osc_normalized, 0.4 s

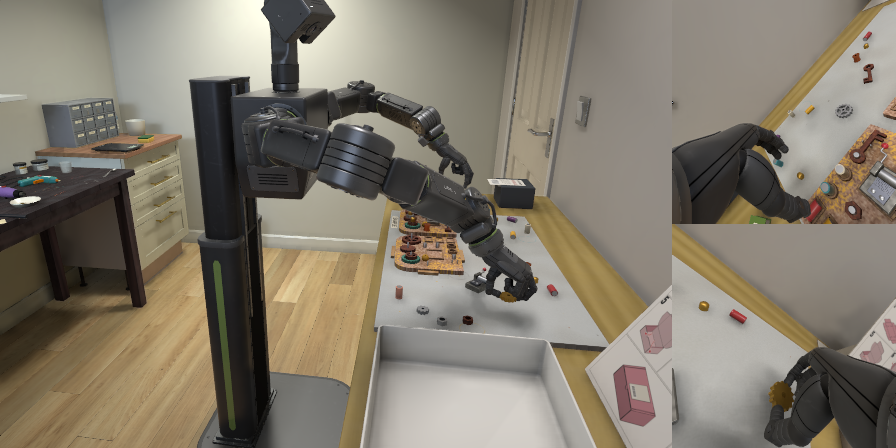R 553 -264 864, 0 0 -100, 97 -22 0, 15, tips 14 19 91, 14 56 92, 5 37 55, -8 33 50, -18 33 45. L 481 280 949, 0 0 -100, -99 17 0, 58, tips 13 -4 105, 20 -75 106, 5 -75 106, -8 -33 55, -18 -33 49. Base. Camera 348 -1101 1314, -15 93 -35, 99 16 0

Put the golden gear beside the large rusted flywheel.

[-0.278, 0.489, 0.100, -0.004, -0.006, 0.055, 0.99, 0.000, 0.000, 0.000, 0.000, 0.000, 0.000, 0.000, 0.007, -0.013, 0.001, 0.010, -0.007, -0.002, 0.006, -0.005, 0.001, 0.002, -0.001, 0.000, 0.000, 0.000, -0.44, 0.000, 0.000, 0.000, 0.000, 0.000, 0.000, 0.000, 0.000, 0.000, 0.000, 0.000, 0.000, 0.000, 0.000, 0.000, 0.000, 0.000, 0.000]
